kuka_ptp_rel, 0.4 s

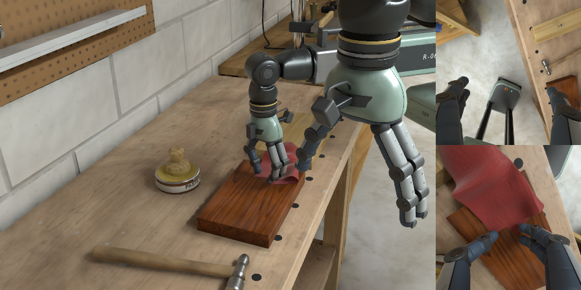R joints 5 91 122 1 -92 -113, 588 -210 59, -1 3 -100, -32 95 3, 34, tips 0 -26 145, 12 25 147, -12 25 147. L joints 6 113 267 0 -113 106, 680 235 316, 0 0 -100, 37 -93 0, 126, tips 0 75 145, 12 -74 147, -12 -74 147. Torso joints 664. Camera 969 613 615, -28 -84 -47, -94 34 -5

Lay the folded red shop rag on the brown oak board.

R: PTP_REL {A1 0.08, A2 -0.40, A3 -0.8, A4 0.00, A5 0.40, A6 -0.09}
R: GRIP(34.2)
